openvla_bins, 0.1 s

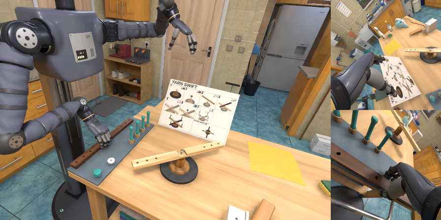R -322 162 917, -8 87 49, 91 27 -32, 38, tips 15 20 124, 21 72 126, 4 74 125, -12 74 121, -28 77 109. L 77 -297 874, -9 86 50, -91 -27 30, 96, tips 15 12 123, 21 -106 124, 4 -106 125, -13 -107 122, -28 -104 102. Base. Camera 648, 8 -86 -50

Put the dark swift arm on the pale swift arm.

128 128 128 128 128 128 79 128 129 128 128 127 128 128 127 128 128 127 128 128 128 128 128 128 128 128 128 128 255 128 128 128 128 128 128 128 128 128 128 128 128 128 128 128 128 128 128
